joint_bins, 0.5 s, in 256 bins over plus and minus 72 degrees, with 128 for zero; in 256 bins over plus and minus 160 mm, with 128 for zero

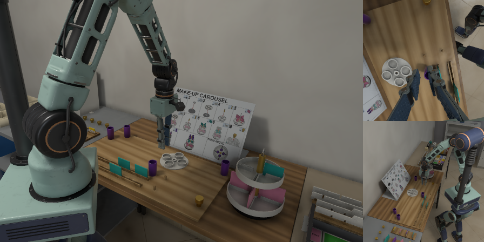R joints -28 22 16 120 -11 39 97, 335 269 174, 1 -1 -100, -71 -70 0, 20. Torso joints 368. Base. Camera 159 -562 639, 25 88 -40, 97 -26 5

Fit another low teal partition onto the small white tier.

99 133 128 134 123 117 161 37 128 128 128 128
